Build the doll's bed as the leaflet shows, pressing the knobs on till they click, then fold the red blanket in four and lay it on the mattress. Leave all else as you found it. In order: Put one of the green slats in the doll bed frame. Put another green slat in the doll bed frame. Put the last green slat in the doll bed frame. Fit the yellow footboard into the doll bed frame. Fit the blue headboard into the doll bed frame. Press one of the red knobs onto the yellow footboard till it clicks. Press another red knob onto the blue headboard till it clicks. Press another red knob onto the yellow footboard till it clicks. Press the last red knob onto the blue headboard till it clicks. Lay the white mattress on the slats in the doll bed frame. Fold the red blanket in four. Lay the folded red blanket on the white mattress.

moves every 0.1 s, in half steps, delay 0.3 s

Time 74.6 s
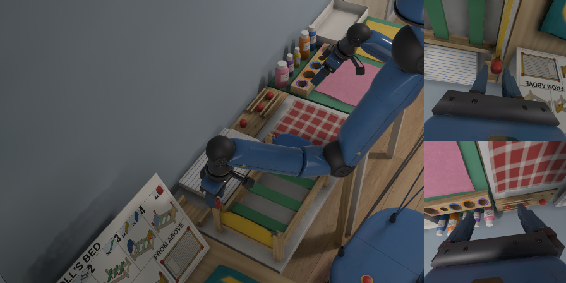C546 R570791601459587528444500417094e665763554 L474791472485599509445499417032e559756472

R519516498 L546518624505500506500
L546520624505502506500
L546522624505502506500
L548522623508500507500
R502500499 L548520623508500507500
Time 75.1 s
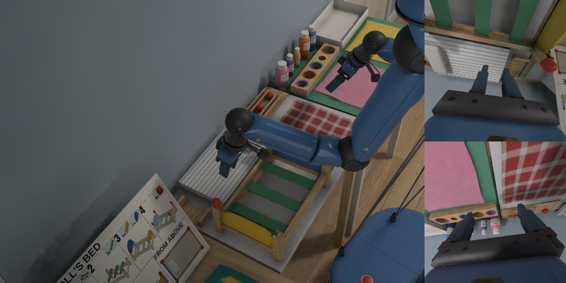C546 R582799599458587527445500417094e677763548 L485792501480597512445499417032e571760479

L548520623506500508500
L546522624505500506500
L546522624507500506500
L545522625508502507500
L546522624508502507500
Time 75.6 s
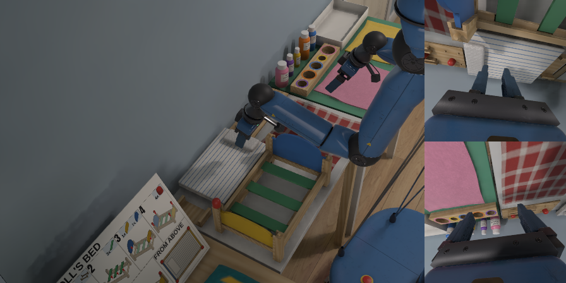C546 R582799599458587528445500417094e677763548 L498798535473595517445499417032e579761484

L546522624506500508500
L547520626505500506500
L547520626507500506500
L546522624508500507500
L546522624506502508500
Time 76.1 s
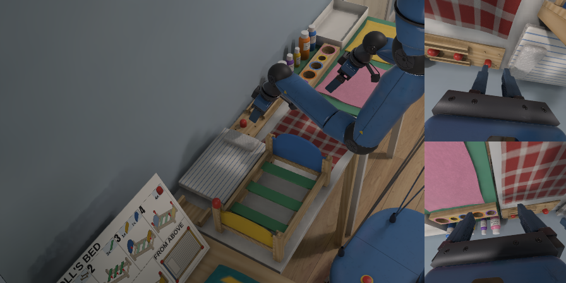C546 R582799599458587528445500417094e677763548 L510804570466592522444499417032e579760495

L545520620505502506500
L536516598504500505500
L526512571504500505500
L514506540
hold
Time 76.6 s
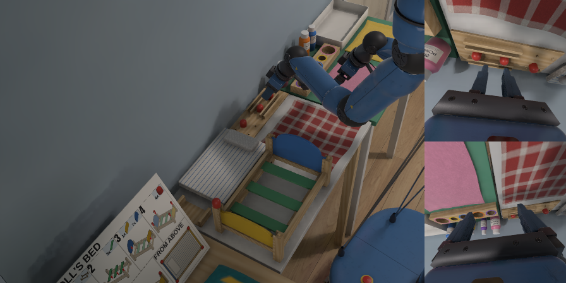C546 R582799599458587528445500417094e677763548 L523811604460588526444499417032e578751516

hold
hold
hold
hold
hold
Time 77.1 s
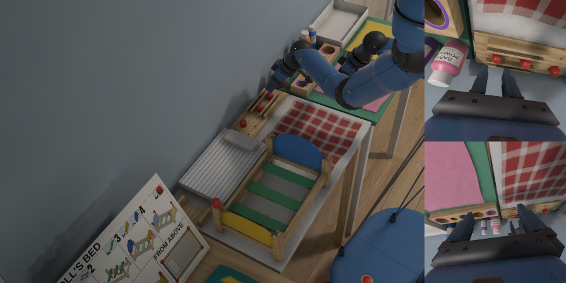C546 R582799599458587527445500417094e677763548 L527812614459587527444500417032e578746524

L492516506
L485532509
L487534506
L496530502
L500528500
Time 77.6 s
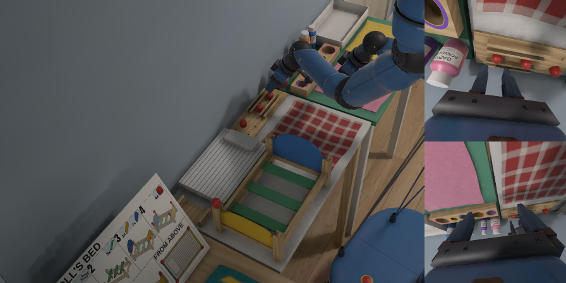C546 R582799599458587527445500417094e677763548 L526814615459587528444500417032e577746525

L502524499
L502514499
L500504500
hold
L500500500500500500468
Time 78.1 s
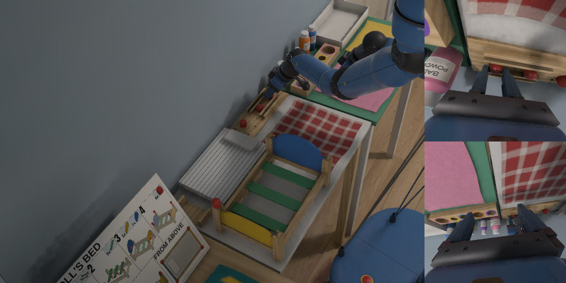C546 R582799599458587527445500417094e677763548 L525822615459587527444500417032e575741530

hold
L500500500
hold
hold
hold
hold
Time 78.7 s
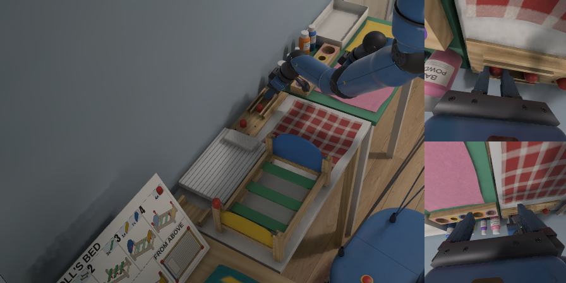C546 R582799599458587527445500417094e677763548 L525823615459587528444500417025e574741530

hold
L499478498
L499456494
L498450468
L494452439
L491454414
L490452397
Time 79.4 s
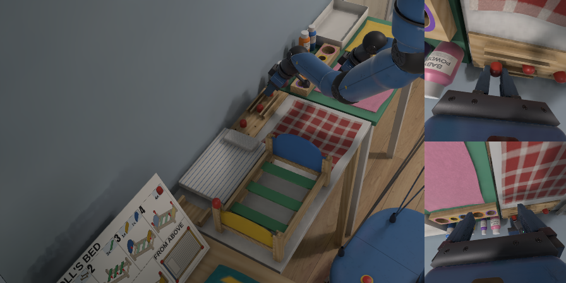C546 R582799599458587527445500417094e677763548 L524817614459587528444500417025e575744527

L488452389
L487454387
L487458387
L489460386
L488460384
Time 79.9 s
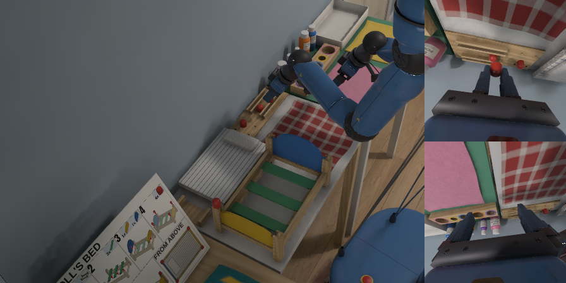C546 R582799599458587527445500417094e677763548 L522803588459587528444500417025e581758503

L486462385
L487466387
L488470389
L491484405
L493500428
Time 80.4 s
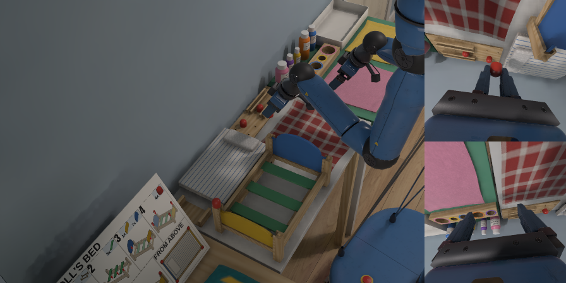C546 R582799599458587527445500417094e677763548 L519792556459587528444500417025e590763481

L494504459
L498502486
hold
hold
hold
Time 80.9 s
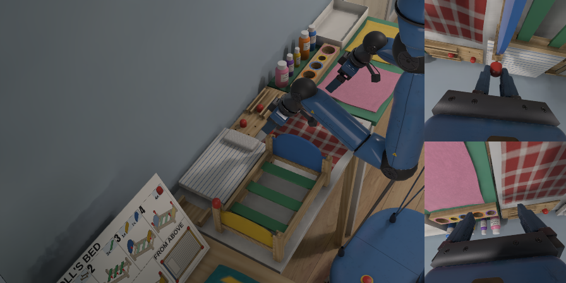C546 R582799599458587527445500417094e677763548 L517789537459587528444500417025e599763471

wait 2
L500502500
L500506500
L500508500
L500510500500498500500
L500510500
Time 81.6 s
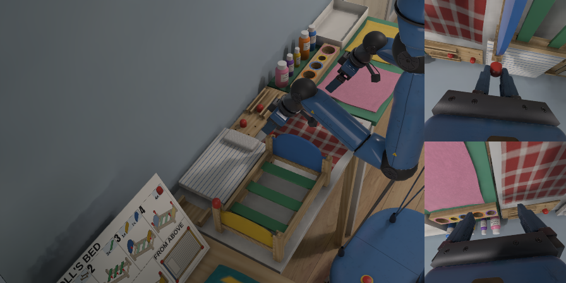C546 R582799599458587527445500417094e677763548 L517790537459587528444500417025e599763471

L500508500
L500508500
L500510500
L500510500
L500510500
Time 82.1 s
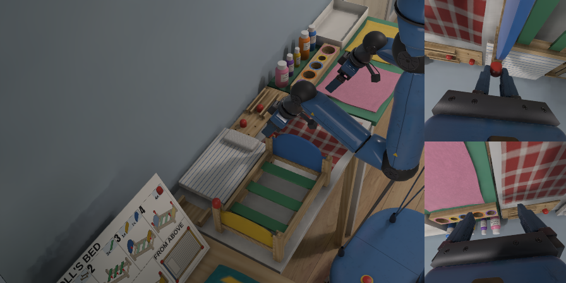C546 R582799599458587527445500417094e677763548 L517792537458587527445500417025e599763470

L500508500
hold
hold
L500502500499500498514
L500500500
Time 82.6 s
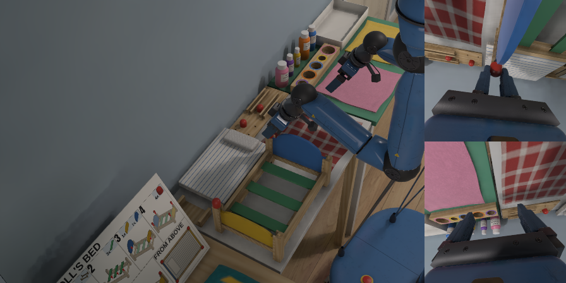C546 R582799599458587527445500417094e677763548 L518794537458586527445500416025e600763470

L500498500
hold
hold
hold
hold
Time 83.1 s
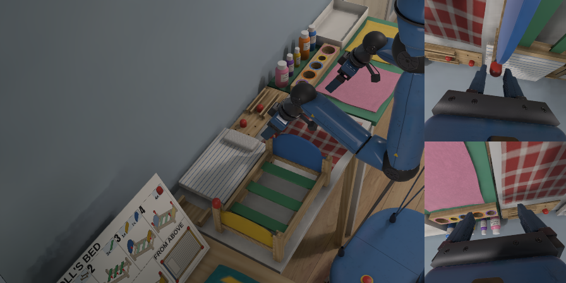C546 R582799599458587527445500417094e677763548 L517794537459587527445500416039e600763470

hold
L500478500
L499458503500502500493
L490464527497506499500
L478486552496510495500
L467518577495512494500
L461546591494516492500
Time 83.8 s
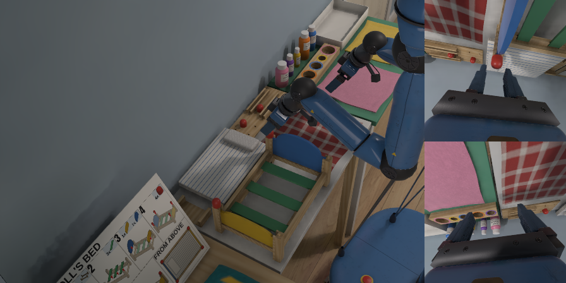C546 R582799599458587527445500417094e677763548 L517788538459587528444500417039e599763471

L460560595494518492500
L461564593494516492500
L465564587494516492500
L467562581495516494500
L474554567496512495500
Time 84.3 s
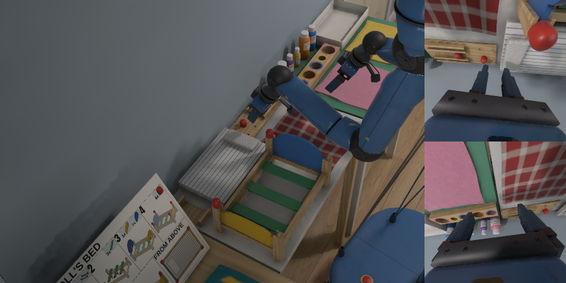C546 R582799599458587527445500417094e677763548 L507798561469591527433499426032e582761487

L481540549496510495500
L489520525
hold
hold
hold
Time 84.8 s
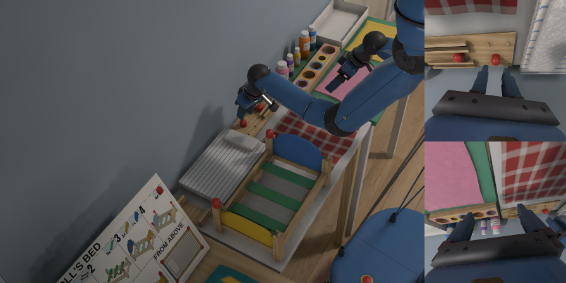C546 R582799599458587527445500417094e677763548 L499812579478594525425500434032e567753505

hold
hold
hold
L495518504
L491534509
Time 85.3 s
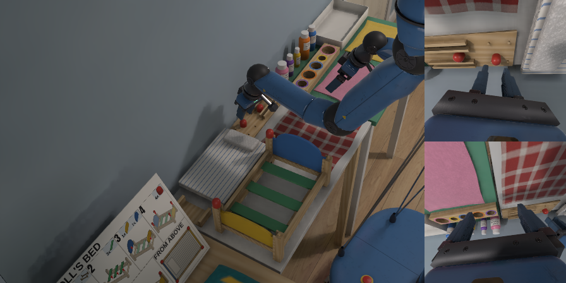C546 R582799599458587527445500417094e677763548 L499812579477594526425500434032e567753505

L493532508
L497526503
L500524500
L500522500
L500522500
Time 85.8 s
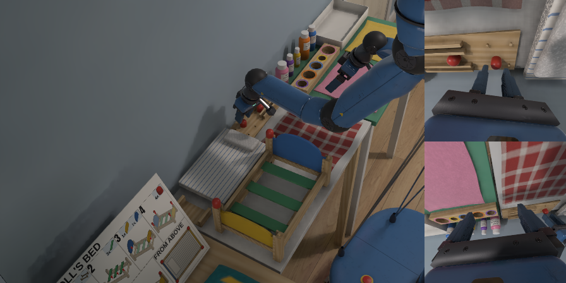C546 R582799599458587527445500417094e677763548 L498818581478594525425500434032e565751507

L500520500
L500510500
hold
L500500500
L500500500500500500468
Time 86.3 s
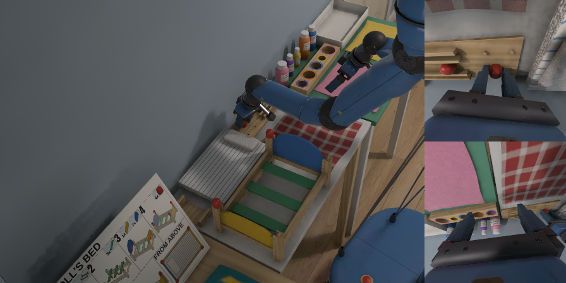C546 R582799599458587527445500417094e677763548 L498825581478594525425500434032e564750509

L500500500
hold
hold
hold
hold
hold
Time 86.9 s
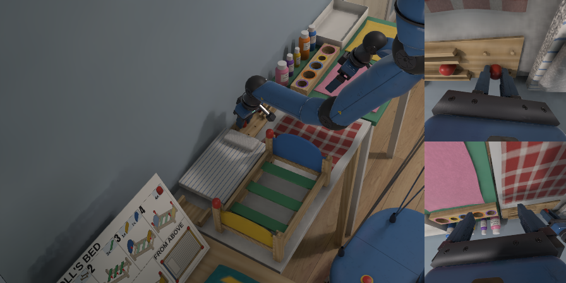C546 R582799599458587527445500417094e677763548 L498825581477594526425500434025e563750509

hold
L502476499
L502450495
L504432476
L506422451
L510426421500498500500
L511438396500494500500
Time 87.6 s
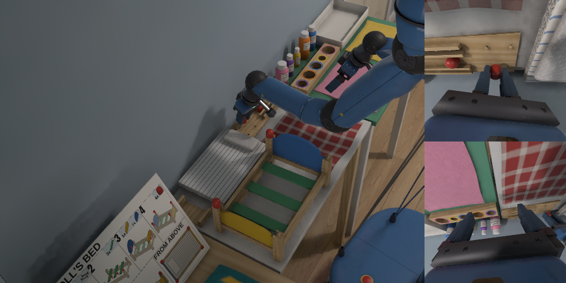C546 R582799599458587527445500417094e677763548 L498817580477594526425500434025e565751507

L514450383500492500500
L514458379499492498500
L515466376499492498500
L515472374498492501500
L515476374498492501500
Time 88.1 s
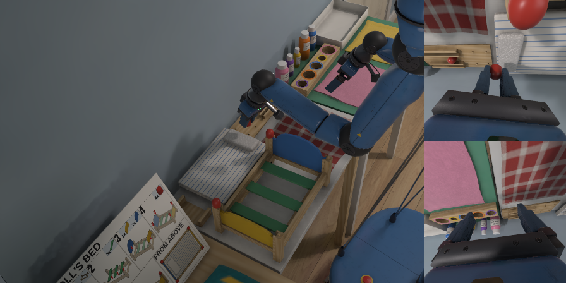C546 R582799599458587527445500417094e677763548 L501800554476594526428500431025e575759491

L516480372497492499500
L516484372497492499500
L516486372499492498500
L516488372500492500500
L516490372498492501500
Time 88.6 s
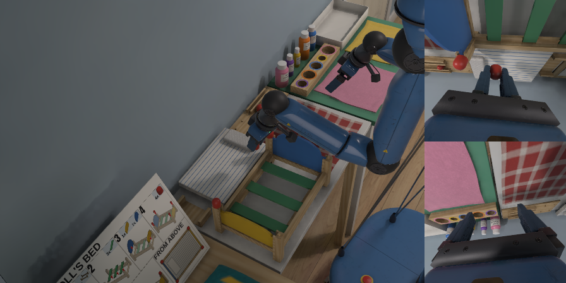C546 R582799599458587527445500417094e677763548 L506792519474594524433500426025e589763477

L515492370497490499500
L515494370497490499500
L515496370497492499500
L515498370497492499500
L516502372497492499500
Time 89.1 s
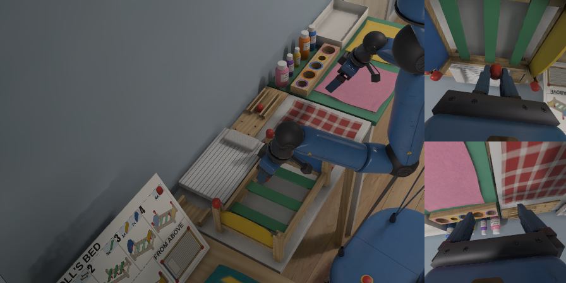C546 R582799599458587527445500417094e677763548 L511789484473594522439501421025e600763474

L514508377497492499500
L511514400
L508518428
L506512460
L500504487
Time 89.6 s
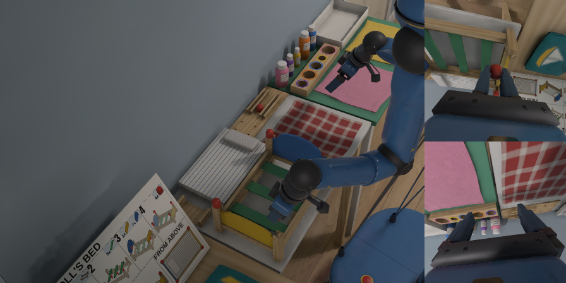C546 R582799599458587527445500417094e677763548 L515789450472594520444500417025e597763475

hold
L500500500
hold
hold
hold
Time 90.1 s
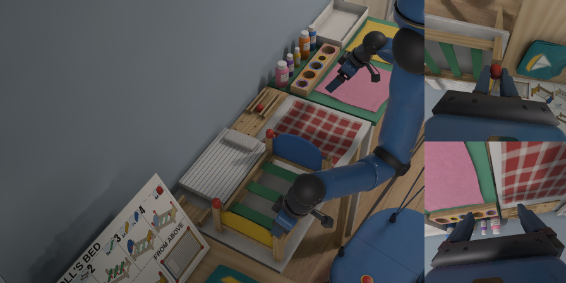C546 R582799599458587527445500417094e677763548 L516791443472594519444500417025e595763474

L500502500
L500506500
L502508499
L502510499
L502510499
L500508500
L500508500
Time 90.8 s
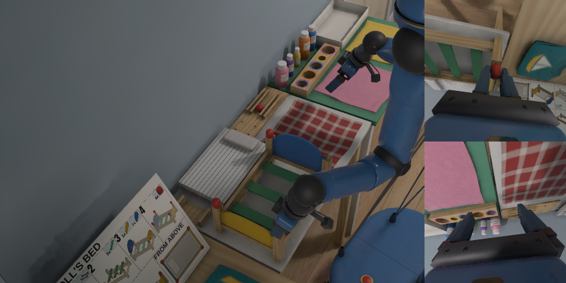C546 R582799599458587527445500417094e677763548 L516792443472594519444500417025e595763474

L500508500
L500510500
L500510500
L500508500
hold
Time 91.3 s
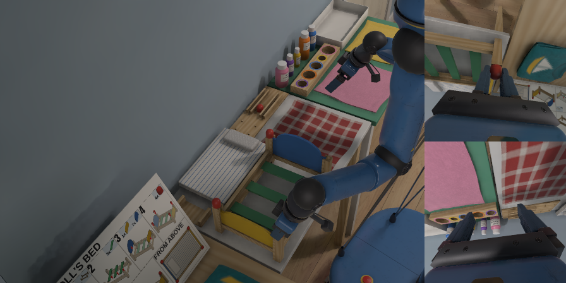C546 R582799599458587527445500417094e677763548 L516795442472594519444500417025e596763475

hold
L500504500502500499514
L500500500502500499513
hold
hold
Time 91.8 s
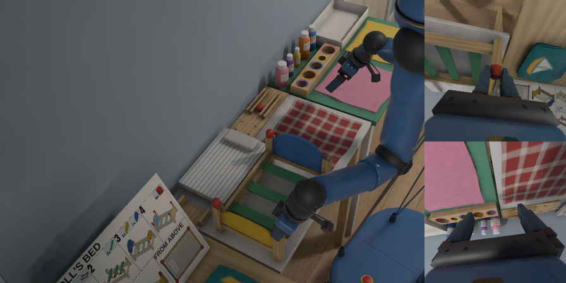C546 R582799599458587527445500417094e677763548 L516796442471594519444499417025e596763475

hold
L500498500
hold
hold
L500474500500500500494
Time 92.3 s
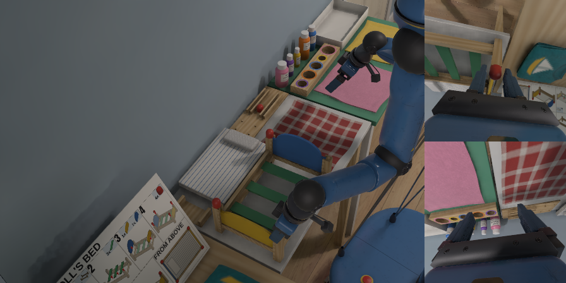C546 R582799599458587527445500417094e677763548 L516796442472594519444500417038e596763475

L500452509
L500458542
L500472581499500498500
L502480609497500497500
L502486627498500496500
L501490632498500496500
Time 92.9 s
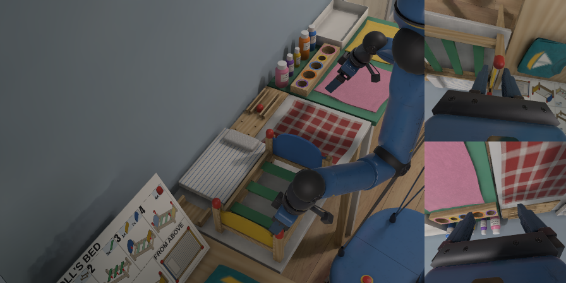C546 R582799599458587528445500417094e677763548 L516788446472594519444500417032e596763474

L501494632
L500496632501500497500
L501498632500500496500
L501500632
L500500632501502497500
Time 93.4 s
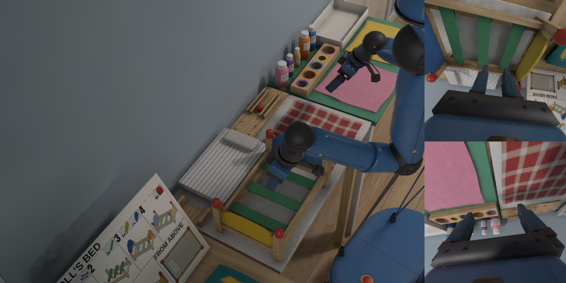C546 R582799599458587527445500417094e677763548 L516785480474595516445499417032e603763474

L500502634500502496500
L500506634498500496500
L500508632498500496500
L500510632
L500512632500500496500
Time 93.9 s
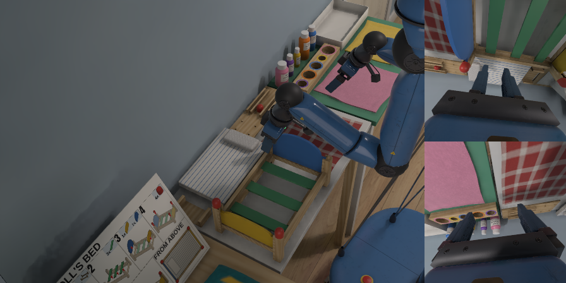C546 R582799599458587528445500417094e677763548 L516785517478596514444499417032e593763475

L500516632
L500520632501502497500
L501526630500502496500
L500532628498500496500
L500542623498500496500
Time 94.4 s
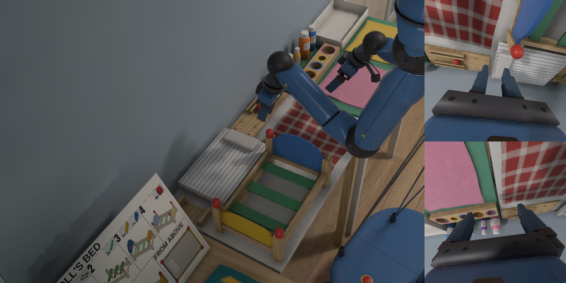C546 R582799599458587528445500417094e677763548 L516788554480597512445499417032e578760492

L501554612
L499564598501500497500
L499568569501500497500
L500564538
L500542513502500499500
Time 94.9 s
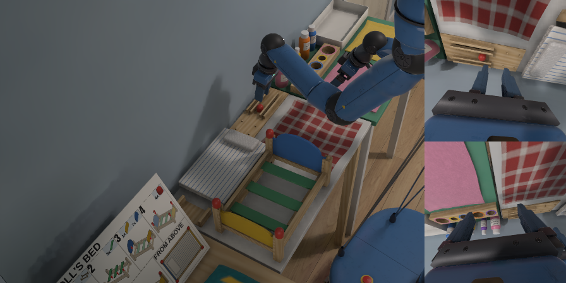C546 R582799599458587528445500417094e677763548 L516799588484598510445499417032e569749515

L499514503
hold
hold
hold
hold
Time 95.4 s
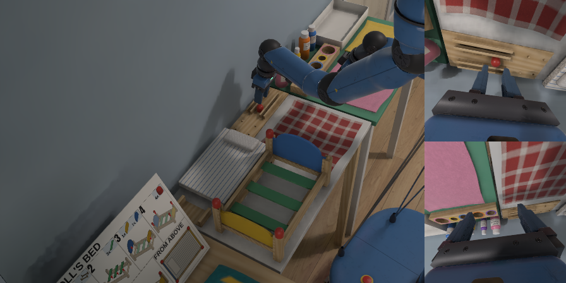C546 R582799599458587527445500417094e677763548 L516812598485598510445500417032e565742525

hold
L496520502
L493538503
L495534503498502501500
L496522502
L500518500500500500500
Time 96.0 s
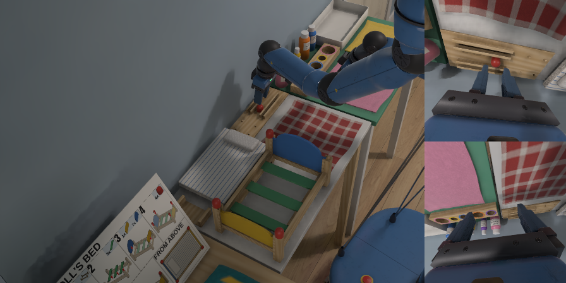C546 R582799599458587527445500417094e677763548 L515814598485598510445500417032e565741525

L500516500
L500516500
L500516500
L500516500
L500514500
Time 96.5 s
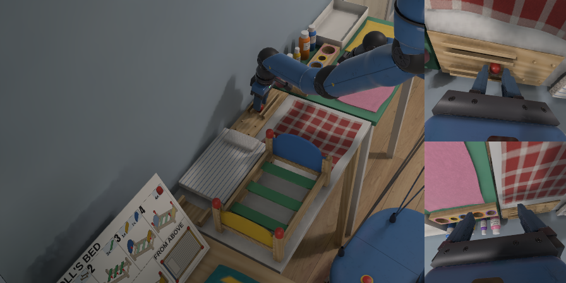C546 R582799599458587527445500417094e677763548 L515821599485598509444499417032e562738528

hold
L500502500
hold
L500500500500500500468
hold
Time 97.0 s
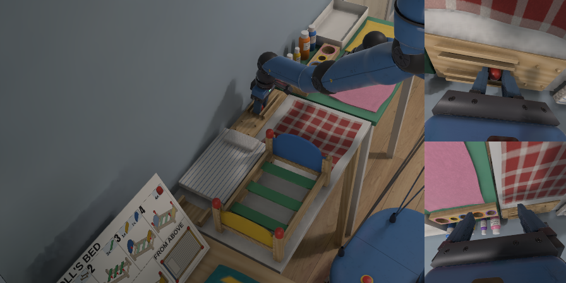C546 R582799599458587527445500417094e677763548 L515825598485598509444499417032e561735530

hold
hold
hold
hold
hold
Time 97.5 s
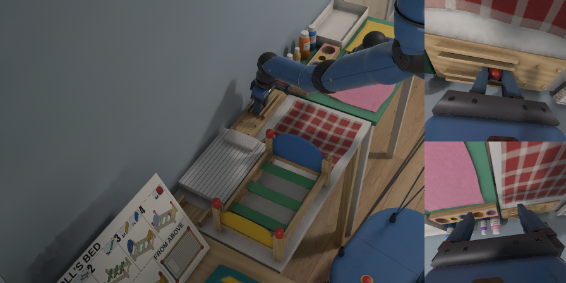C546 R582799599458587527445500417094e677763548 L514825599485598509444499417032e561735531

hold
L502478499
L503458497
L513456476
L522458457
L528458441
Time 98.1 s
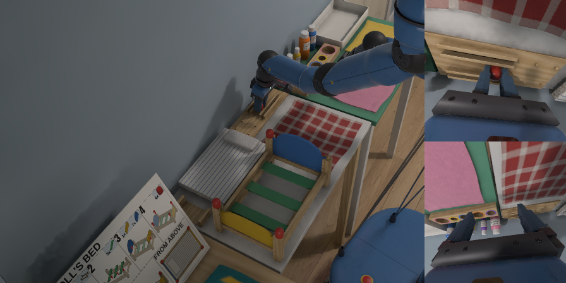C546 R582799599458587527445500417094e677763548 L515822599485598509444500417025e562737529

L535456429
L541456417
L546454408
L550454402
L550454400
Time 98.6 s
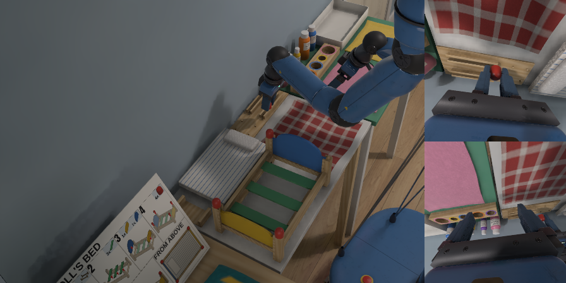C546 R582799599458587527445500417094e677763548 L522810584485598510444500417025e572751512

L550456398
L550458398
L551460397
L551462395
L552466394
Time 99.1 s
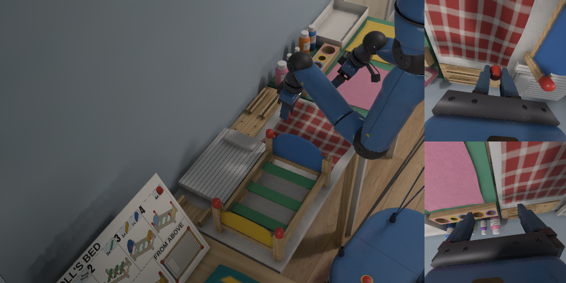C546 R582799599458587527445500417094e677763548 L536797557485598510444500417025e585762489

L552470394
L554476393
L552488394
L549502400
L537522428
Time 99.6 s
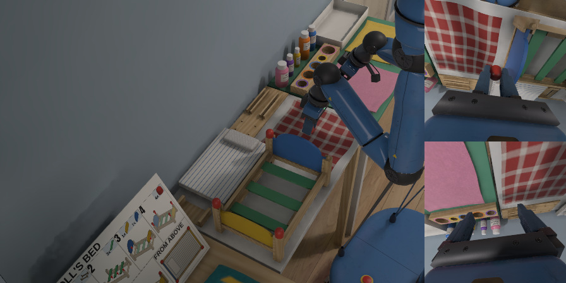C546 R582799599458587527445500417094e677763548 L551787528485598510444500417025e601763466

L522534457
L510526480
hold
hold
hold
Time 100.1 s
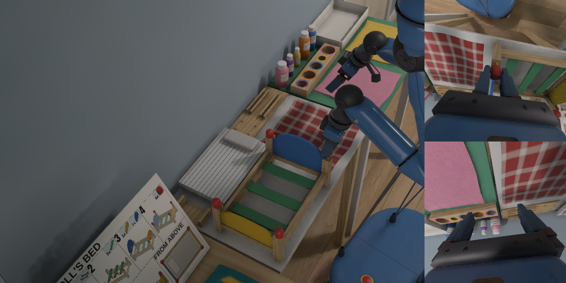C546 R582799599458587527445500417094e677763548 L561791508485598509444500417025e620755446

hold
hold
hold
hold
hold
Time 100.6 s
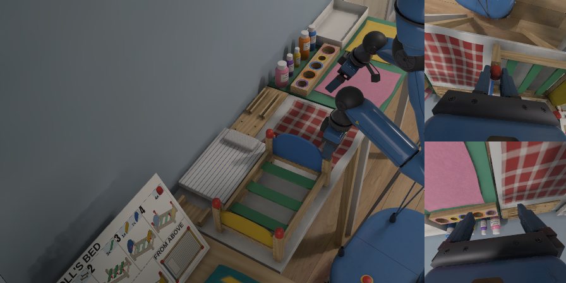C546 R582799599458587527445500417094e677763548 L561791508485598509444499417025e621755445

L500504500
L500508500
L500510500
L500510500
L500510500
L500510500
L500510500
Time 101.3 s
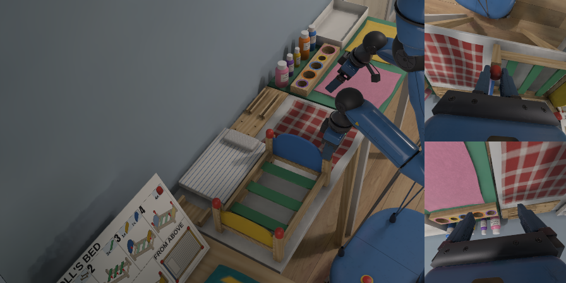C546 R582799599458587527445500417094e677763548 L561793508485598509444499417025e621755445

L500510500
L500510500
L502508499
L500506500
hold
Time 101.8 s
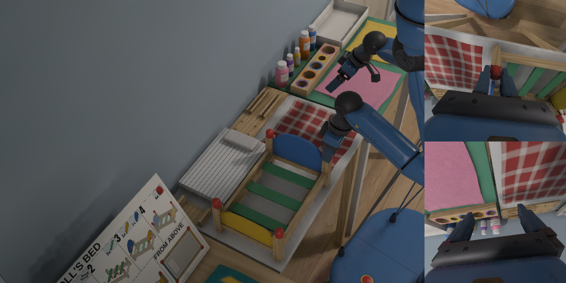C546 R582799599458587527445500417094e677763548 L561796508485598509444499417025e621754444

hold
L500502500499500498514
L500500500499500498513
L500498500
hold
